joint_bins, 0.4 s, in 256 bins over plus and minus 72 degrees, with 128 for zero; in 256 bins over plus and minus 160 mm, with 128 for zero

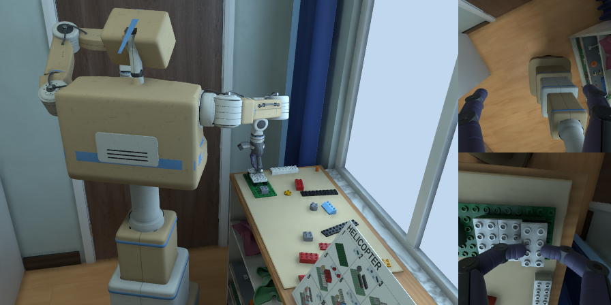R joints 75 37 -96 65 -71 -5 95, 440 -364 919, 0 0 -100, 93 38 0, 17, tips 0 -18 131, 0 15 131. L joints 121 19 -105 102 -80 27 -98, 374 166 1182, 0 0 -100, 0 -100 0, 126, tips 0 75 146, 0 -74 147. Torso joints 647. Base. Camera -1191 -436 1857, 88 10 -46, 13 -99 3

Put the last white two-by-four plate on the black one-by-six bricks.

127 127 128 128 129 126 129 4 128 128 128 128 128 128 128 128 128 128 128 128 128 255 128 128 128 128 128 128 128 128 128 128
